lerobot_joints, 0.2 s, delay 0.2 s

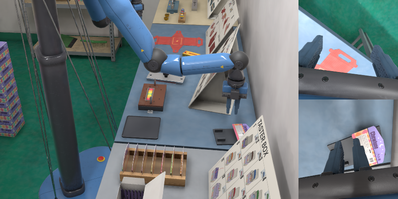R joints 33 26 75 0 -101 90, 508 -492 90, 0 0 -100, 84 -54 0, 21. L joints 34 16 99 0 -115 -34, 445 457 135, 0 0 -100, 0 100 0, 94. Torso joints 755. Base. Camera -280 -1562 965, 31 78 -54, 93 -37 -1
{"right_j1.pos": 32.8, "right_j2.pos": 25.9, "right_j3.pos": 75.2, "right_j4.pos": -0.1, "right_j5.pos": -101.2, "right_j6.pos": 89.8, "right_grip.pos": 22, "left_j1.pos": 33.5, "left_j2.pos": 15.7, "left_j3.pos": 98.9, "left_j4.pos": 0.0, "left_j5.pos": -114.6, "left_j6.pos": -33.5, "left_grip.pos": 100, "t1.pos": 755.0, "forward.pos": 0.0, "left.pos": 0.0, "turn_left.pos": 0.0}

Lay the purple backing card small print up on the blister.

{"right_j1.pos": 36.8, "right_j2.pos": 33.4, "right_j3.pos": 62.2, "right_j4.pos": 0.0, "right_j5.pos": -95.6, "right_j6.pos": 77.3, "right_grip.pos": 73, "left_j1.pos": 33.4, "left_j2.pos": 15.6, "left_j3.pos": 99.1, "left_j4.pos": 0.0, "left_j5.pos": -114.7, "left_j6.pos": -33.5, "left_grip.pos": 100, "t1.pos": 754.9, "forward.pos": 0.0, "left.pos": 0.0, "turn_left.pos": 0.0}
